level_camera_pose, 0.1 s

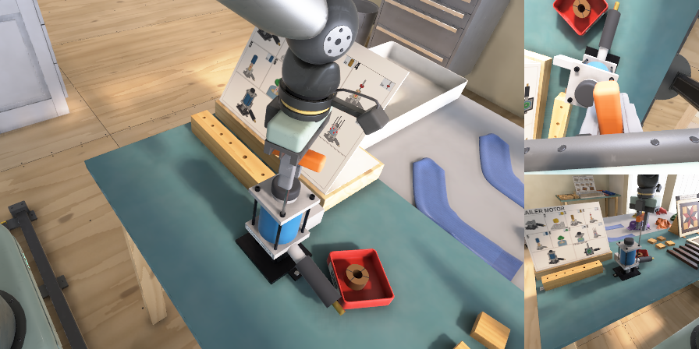R 77 384 385, 0 100 0, -48 0 -88, 19. Camera 1474, 7 71 70, 100 -9 0
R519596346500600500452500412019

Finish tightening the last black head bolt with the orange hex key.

R520593346500600500453500412000
